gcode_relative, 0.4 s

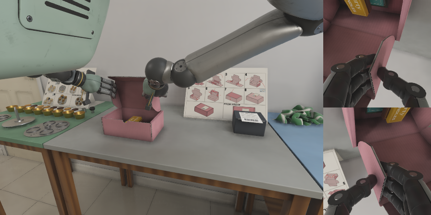R 540 -91 965, 83 27 -48, -15 95 27, 0, tips 0 -8 144, 23 7 147, 0 7 146, -23 7 147. L 562 116 963, 77 -42 -49, 32 91 -27, 0, tips 0 8 144, 23 -7 147, 0 -8 147, -23 -7 147. Base. Camera -110 -255 1121, 93 19 -31, 19 -98 -2

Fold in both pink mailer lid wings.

T1 G91 G1 X-16.2 Y-0.1 Z-16.2 A-1.0 B-10.4 C0.0 S0.6
T2 G91 G1 X-15.8 Y2.0 Z-16.5 A-1.2 B-10.3 C0.0 S0.0
T2 M100 (thumb) 0.0 1.2 0.1
T2 M100 (index) 0.0 1.6 -0.6
